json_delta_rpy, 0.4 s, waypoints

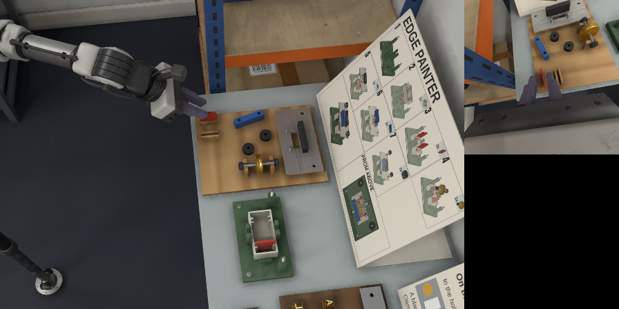R 722 191 71, 69 -3 -72, -5 -100 0, 22. Base. Camera 685 -466 1017, 8 49 -87, 99 -17 -1

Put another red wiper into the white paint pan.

{"arm": {"position": {"x": 10.0, "y": -0.2, "z": -19.9}}, "base": {"forward": 0.3, "left": 0.0, "turn_left": 0.0}}
